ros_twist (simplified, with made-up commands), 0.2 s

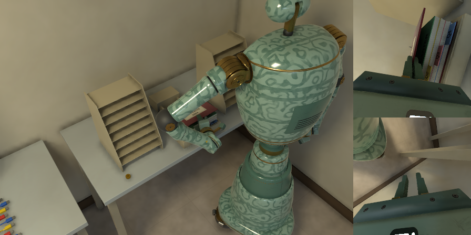R 134 -281 592, 52 1 -85, 85 1 52, 22. L 244 284 913, 97 -19 -12, -13 -3 -99, 3. Base. Camera -818 811 2041, 68 -26 -69, -41 -91 -6

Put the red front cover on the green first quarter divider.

right_twist: {linear: {x: 0.000, y: 0.000, z: 0.000}, angular: {x: 0.00, y: 0.00, z: 0.00}}
right_gripper: {position: 0.022}
left_twist: {linear: {x: 0.001, y: 0.000, z: -0.004}, angular: {x: 0.04, y: -0.01, z: 0.00}}
left_gripper: {position: 0.018}
cmd_vel: {linear: {x: 0.000, y: 0.000}, angular: {z: 0.00}}
